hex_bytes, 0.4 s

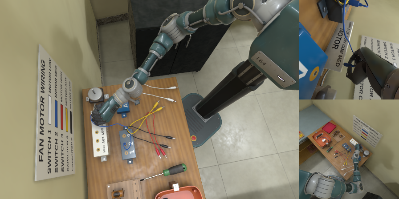R -209 785 197, -90 44 2, -9 -13 -99, 0, tips 13 35 106, 19 56 108, 7 45 63, -10 43 56, -22 42 51. Base. Camera 865, 5 94 33, 100 -6 0

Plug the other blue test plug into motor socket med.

8367FA811800800800FFF80883E7CD80C7C87CC800800800800800800800800800800800800
